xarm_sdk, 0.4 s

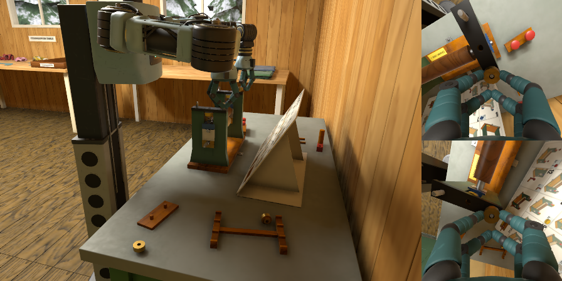R 346 -59 246, 0 0 -100, 99 14 0, 20, tips 18 -18 131, 19 18 131, -19 6 127, -19 -5 126. L 434 238 244, 0 0 -100, 64 77 0, 20, tips 18 18 130, 19 -18 130, -19 -6 126, -19 6 126. Base. Camera 327 -1010 481, -2 93 -36, 100 2 1
right.set_servo_cartesian([346.1, -58.7, 245.7, -180.0, 0.0, 98.3])
right.set_gripper_position(156)
right.move_thumb(18.2, -18.2, 130.5)
right.move_index(18.6, 18.5, 130.8)
right.move_middle(-18.6, 6.1, 126.8)
right.move_ring(-18.6, -5.1, 126.5)
left.set_servo_cartesian([434.3, 238.1, 244.0, -179.9, -0.2, 140.4])
left.set_gripper_position(152)
left.move_thumb(18.2, 17.9, 130.3)
left.move_index(18.6, -18.3, 130.2)
left.move_middle(-18.6, -5.7, 126.3)
left.move_ring(-18.6, 5.6, 126.5)
base.move(0.0, 0.0, 0.0)

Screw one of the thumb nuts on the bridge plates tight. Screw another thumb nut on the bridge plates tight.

right.set_servo_cartesian([328.5, -51.4, 245.3, -180.1, 0.2, 34.9])
right.set_gripper_position(45)
right.move_thumb(18.5, -2.0, 124.1)
right.move_index(18.6, -5.9, 119.9)
right.move_middle(-18.6, -4.9, 121.5)
right.move_ring(-18.6, 7.1, 119.7)
left.set_servo_cartesian([415.3, 231.3, 244.3, -179.7, 0.3, 76.8])
left.set_gripper_position(38)
left.move_thumb(18.1, 2.8, 124.9)
left.move_index(18.6, 3.8, 120.6)
left.move_middle(-18.6, 5.2, 120.7)
left.move_ring(-18.6, -5.9, 120.8)
base.move(0.1, -0.1, 0.0)
